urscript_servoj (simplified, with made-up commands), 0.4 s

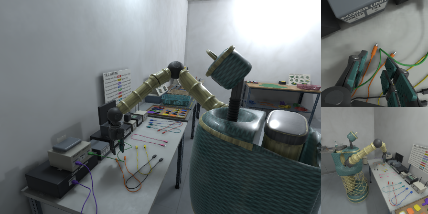R joints 127 6 54 102 -55 -58 91, 649 137 892, 0 -1 -100, -31 -95 1, 40. Torso joints 520. Base. Camera -106 699 1474, 58 -76 -31, -79 -61 2
servoj([2.2159, 0.1113, 0.9379, 1.7889, -0.9537, -1.0091, 1.5934])
rq_move(164)
set_torso([0.520])
set_base([0.000, 0.000, 0.0000])

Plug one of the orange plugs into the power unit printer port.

servoj([2.1846, 0.0811, 0.9004, 1.7888, -0.9761, -0.9534, 1.6563])
rq_move(210)
set_base([0.000, 0.000, -0.0001])
